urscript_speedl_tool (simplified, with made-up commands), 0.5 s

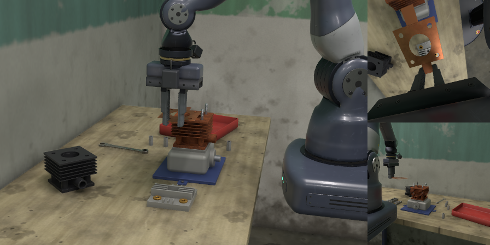R -14 286 1019, -1 100 1, 97 1 -23, 21. Base. Camera 1238, 1 27 96, 100 -3 0

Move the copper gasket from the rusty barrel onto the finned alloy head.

speedl(in_tool([-0.085, 0.002, 0.212, 0.00, 0.00, 0.00]), a=5)
rq_move(255)
set_base([0.000, 0.000, 0.000])
